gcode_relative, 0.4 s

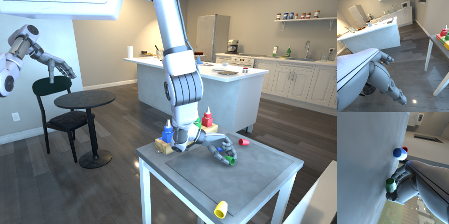R 35 -518 874, -77 -43 -47, 50 -87 -1, 27, tips 15 25 124, 22 68 125, 5 67 126, -11 40 66, -27 38 60. L 460 194 1146, -18 -26 -95, -77 64 -3, 96, tips 15 12 123, 26 -105 124, 5 -106 125, -16 -106 122, -40 -102 103. Base. Camera -582 -148 1347, 92 -17 -37, -18 -98 1

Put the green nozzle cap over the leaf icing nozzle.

T1 G91 G1 X0.0 Y0.0 Z8.0 A0.0 B0.0 C0.0 S9.7
T1 M100 (thumb) 1.0 11.7 -3.6
T1 M100 (index) -1.0 -6.1 -1.2
T1 M100 (middle) 0.0 -5.4 -2.0
T1 M100 (ring) 0.0 0.1 -4.4
T1 M100 (little) 0.3 0.1 -3.8
